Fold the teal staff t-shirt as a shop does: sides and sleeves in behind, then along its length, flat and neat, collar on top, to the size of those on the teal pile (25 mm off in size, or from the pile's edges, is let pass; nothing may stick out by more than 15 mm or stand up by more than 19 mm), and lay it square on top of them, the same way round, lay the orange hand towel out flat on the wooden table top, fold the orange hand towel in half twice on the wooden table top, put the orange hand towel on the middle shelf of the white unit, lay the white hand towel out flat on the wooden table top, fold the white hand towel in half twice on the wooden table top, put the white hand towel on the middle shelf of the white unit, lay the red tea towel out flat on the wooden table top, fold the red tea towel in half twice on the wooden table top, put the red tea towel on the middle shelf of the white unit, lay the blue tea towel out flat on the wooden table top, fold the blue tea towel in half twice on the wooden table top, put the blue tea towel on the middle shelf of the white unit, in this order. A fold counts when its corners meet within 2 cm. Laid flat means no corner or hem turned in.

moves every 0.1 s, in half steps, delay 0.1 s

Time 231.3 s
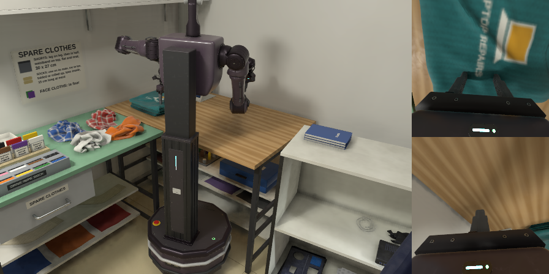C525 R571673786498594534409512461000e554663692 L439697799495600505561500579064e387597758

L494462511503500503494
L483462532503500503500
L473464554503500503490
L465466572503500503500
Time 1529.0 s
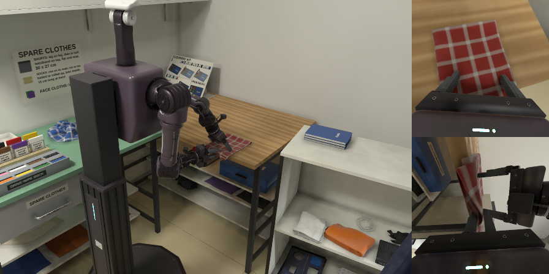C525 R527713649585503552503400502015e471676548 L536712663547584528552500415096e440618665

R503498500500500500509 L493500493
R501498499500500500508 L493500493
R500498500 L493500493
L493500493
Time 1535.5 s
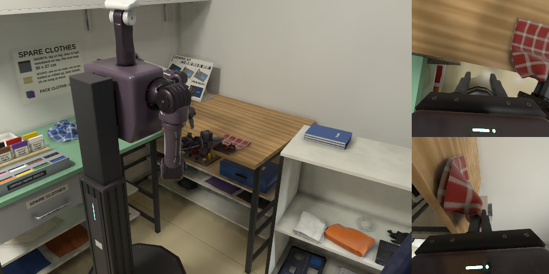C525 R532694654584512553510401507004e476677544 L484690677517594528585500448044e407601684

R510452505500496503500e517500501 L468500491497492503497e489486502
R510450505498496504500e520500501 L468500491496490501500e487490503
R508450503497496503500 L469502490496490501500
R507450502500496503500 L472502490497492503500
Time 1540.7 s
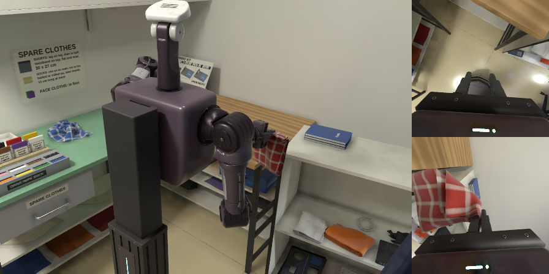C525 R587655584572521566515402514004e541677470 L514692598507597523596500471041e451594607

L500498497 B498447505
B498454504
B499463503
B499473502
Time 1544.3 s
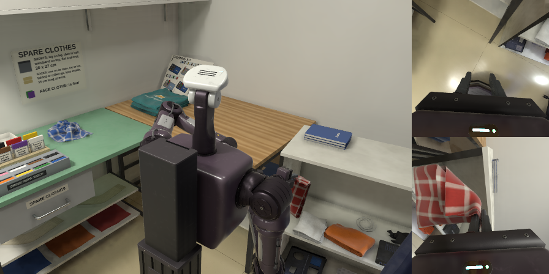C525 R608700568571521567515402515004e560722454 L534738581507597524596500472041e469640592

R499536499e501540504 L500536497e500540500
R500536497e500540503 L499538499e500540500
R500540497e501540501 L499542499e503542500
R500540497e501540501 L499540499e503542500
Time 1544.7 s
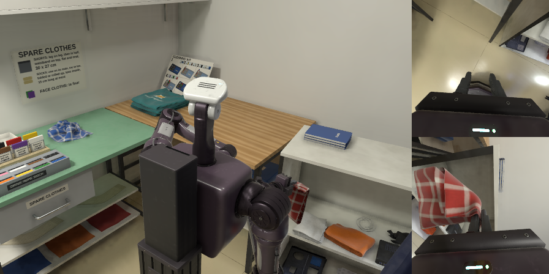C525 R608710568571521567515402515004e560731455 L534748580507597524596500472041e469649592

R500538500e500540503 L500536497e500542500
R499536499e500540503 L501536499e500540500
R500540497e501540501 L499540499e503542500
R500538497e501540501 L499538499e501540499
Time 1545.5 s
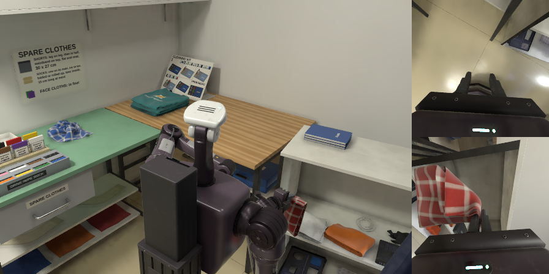C525 R608727568571521567515402515004e560749455 L534765580507597524596500472041e469667592

R500540497e501540501 L499540499e500542500
R501540499e501540501 L499540499e501542499
R501540499e500540503 L499540499e503542500
R499538499e500540503 L500538497e503542500
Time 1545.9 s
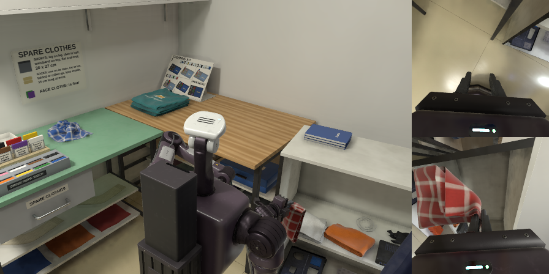C525 R608737568571521567515402515004e560758455 L534775580507597524596500472041e469676592

R499536499e500540503 L501536499e501540499
R499536499e500540503 L501536499e500540500
R500538497e501540501 L499538499e500540500
R499540499e501540501 L499540499e500542500
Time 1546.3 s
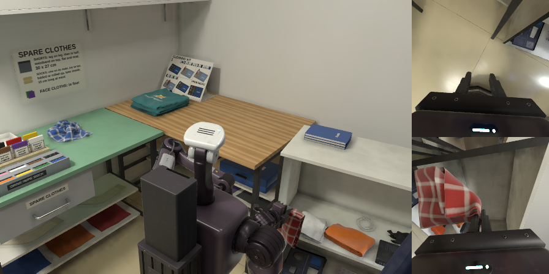C525 R608745568571521567515402515004e560767455 L534782580507597523596500472041e469685592

R499536499e501540504 L500536500e500540500
R501530499e501540507 L500530500e500536500
R501522499e499536508 L499522499e500530500
R499516499e500524506 L500516497e500522500
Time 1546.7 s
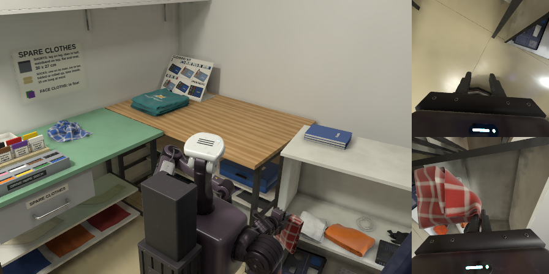C525 R608752568571521567515402515004e560775456 L534790581507597524596500472041e468692591

R499510499e500512503 L500512497e503514500
R499506499
hold
hold
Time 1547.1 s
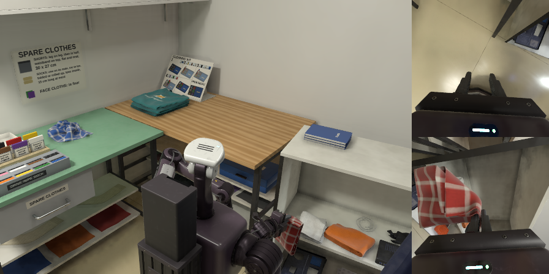C525 R608754568571521567515402514004e560777456 L534792580507597524596500472041e469694591

hold
hold
R504496499500494500500 L489502497500496500500
R508494501500488500500 L476506492499490499500
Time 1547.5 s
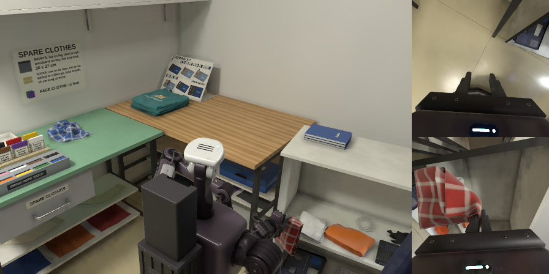C525 R608754568570521568514402515004e561777455 L533792580507597524596500474041e468694592

R511492501501482499500 L464510487496484498500
R511490501501476499500 L453514483496482498500
R513492502501472499500 L449514481497480500500
R514490501501472499500 L449514481496478498500
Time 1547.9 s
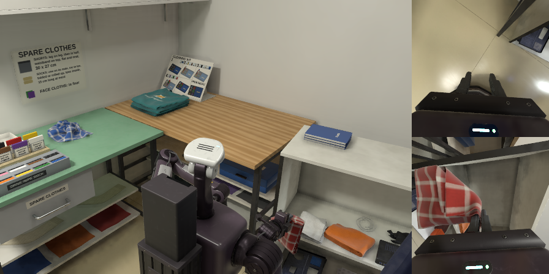C525 R610753568560520578511402516004e570775445 L525795577505597522599498485041e461696592

R514490501501474499500 L450514483496478498500
R513490502500472500500 L447516483496480498500
R514490501501472499500 L447514483496480498500
R514490501501472499500 L449514481494478500500
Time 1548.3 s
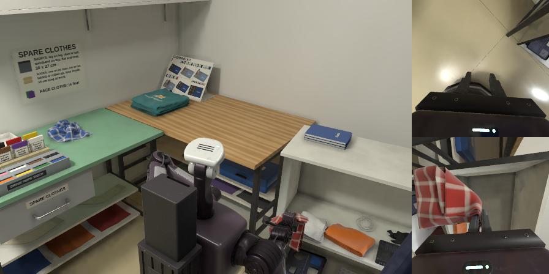C525 R614751569543519588507402517004e580771436 L513798574503598519600496501041e451699591

R513490502500472500500 L450514483494478500500
R514490504500474500500 L449514484497480500500
R514490501501474499500 L447514483497480500500
R514492501501472499500 L449516481496480498500e453506486
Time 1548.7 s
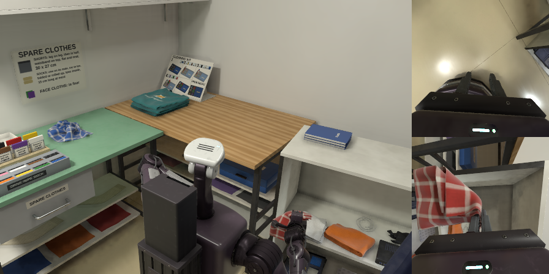C525 R617749570525518595503402518004e589766433 L502801570501599516598496517041e441702589

R513490502501472499500 L449516481496480498500
R513490502499474499500 L450514483496480498500
R514490501499474499500 L450514483496478498500
R515490502501474499500 L450514483496478498500
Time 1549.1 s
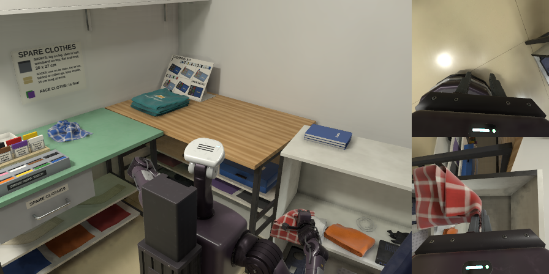C525 R620747570503518598498402518004e598761434 L490805566500599513594496535041e429704584

R515490502501474499500 L447514483496480498500e434514459
R513488502501474499500 L447514483496480498500e433512455
R513488502501472499500 L447514483496480498500e438508451
R515490502501472499500 L450514483494480500500e441508448
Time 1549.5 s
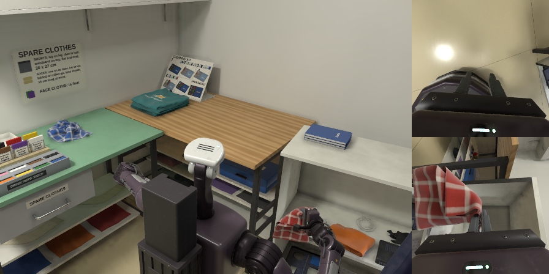C525 R623745571485517598494401516004e606755438 L480808563499600510588496548041e414706574

R514490501499474499500 L449514484496478498500
R514490501499474499500 L446514484496478498500
R514492501501474499500 L450514483496480498500
R514490504501474499500 L449514481496480498500
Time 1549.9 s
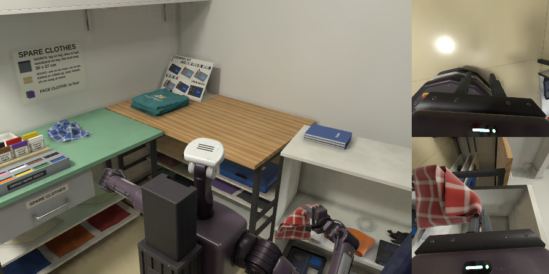C525 R626743572466517593491401514004e614748446 L468811559499600506579497561041e403705561

R513490502500474497500 L449514481496478498500
R514490501500474497500 L449514481496478498500
R514490501501474499500 L449514484496480498500
R513490502501474499500 L449514484496480498500
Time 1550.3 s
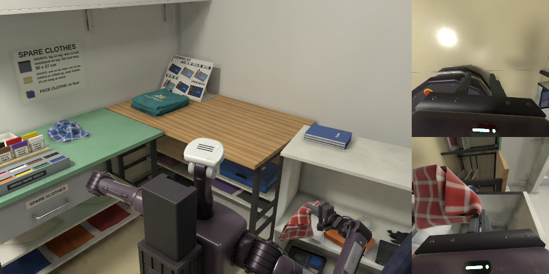C525 R630741572448516584487401511004e621737456 L457815555499600502568499574041e395700548

R510492502499480499500 L458512486497484500500
R507492502499486499500e516446539 L472508490497488500500
R504496499e510468520 L486504494
L495500497
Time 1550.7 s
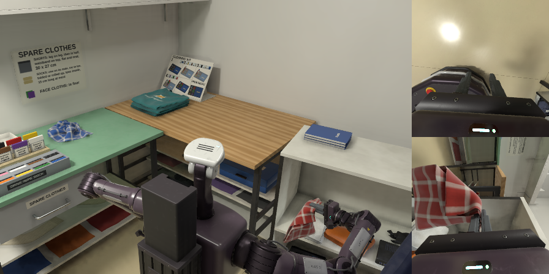C525 R632740573437516576485402509004e624726465 L449817553500600500559500581041e393698542

hold
hold
R499498499
hold
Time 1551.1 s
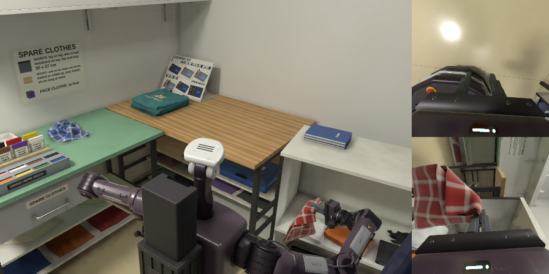C525 R632740573437517576485402509004e624726465 L449817553500600500559500581041e393697542

hold
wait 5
B501500500
B507499500
B517497500
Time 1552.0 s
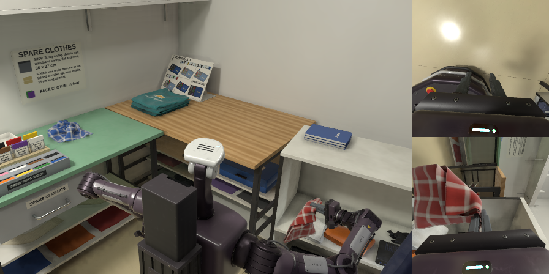C525 R632740573437517576485402509004e625726465 L450817553500600500559500580041e394697543

B528495499
B538493499
B546491499
B552490498
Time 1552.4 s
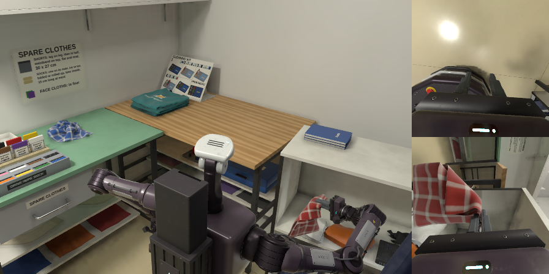C525 R645740584438517576485402509004e636726476 L462817565500600500560500580041e405698555

B555489498
B556489498
B555490499
B551490499
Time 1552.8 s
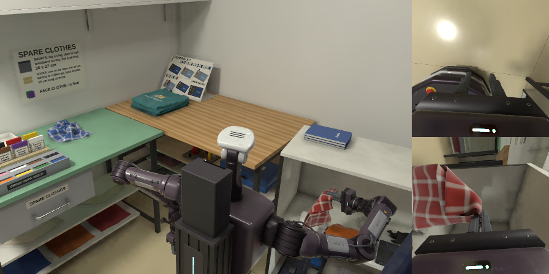C525 R664740601438517577485402509004e655726492 L481817582500600500560500580041e424697572

B544491499
L499498499 B536493499
B527495499
B516497499
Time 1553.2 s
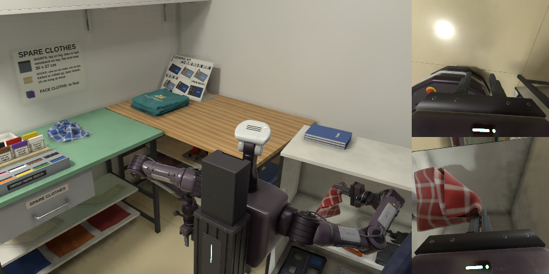C525 R677740612438517577485402509004e667726503 L494817594500600500560501580041e437697583

hold
hold
hold
hold
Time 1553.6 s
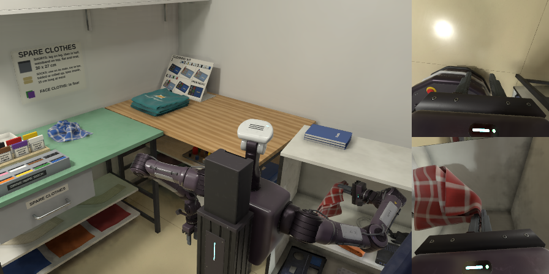C525 R677740612438517577485402509004e668726504 L494817594500600500560500580041e438697584

hold
hold
hold
hold
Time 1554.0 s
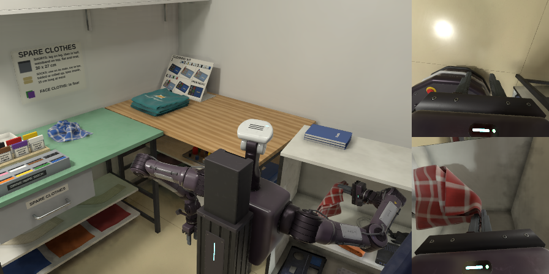C525 R677740612438517577485402509004e668726504 L494817594500600500560500580041e438697584

hold
hold
hold
hold
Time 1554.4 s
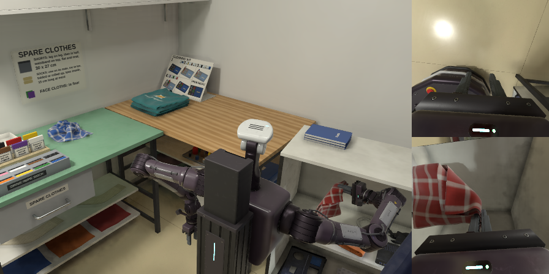C525 R678740612438517577485402509004e668726504 L494817594500600500560500580041e438697584

hold
hold
hold
hold
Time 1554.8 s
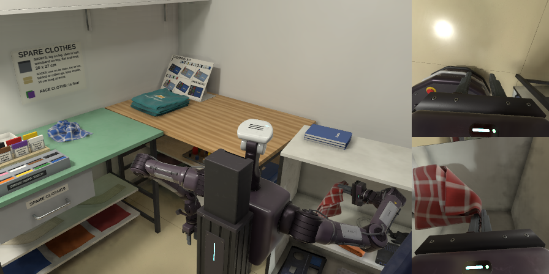C525 R678740612438517577485402509004e668726504 L494817594500600500560500580041e438697584

hold
hold
hold
hold
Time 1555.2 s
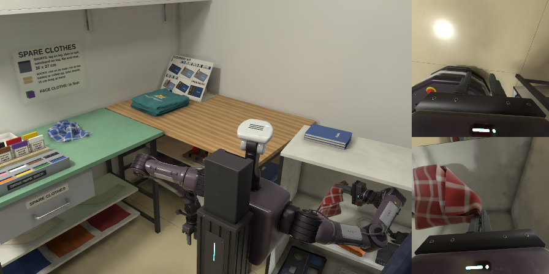C525 R678740612438517577485402509004e668726504 L494817594500600500560500580041e438697584

hold
hold
hold
hold
hold
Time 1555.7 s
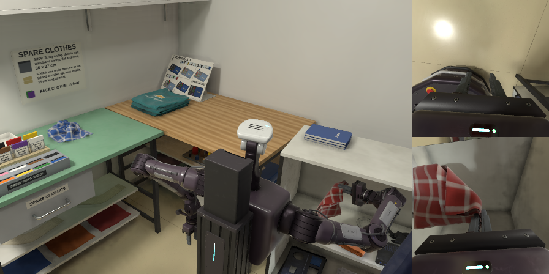C525 R678740612438517577485402509004e668726504 L494817594500600500560500580041e438697584

hold
hold
hold
B505499500
B515497500
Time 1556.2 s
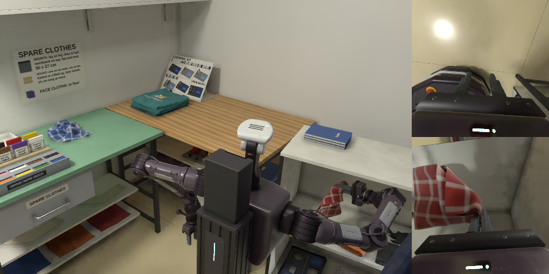C525 R678739613438517577485402509004e669726504 L495817595500600500560500580041e438697585

B529495500
B540493500
B548491500
B550490500
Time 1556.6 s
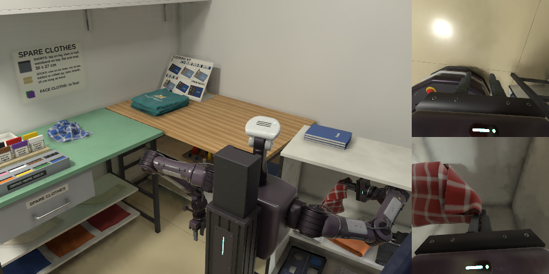C525 R692740626438517577485402509004e681726516 L509817608500600500560500580041e451698596

B548491500
B542492500
B532494500
B520496500
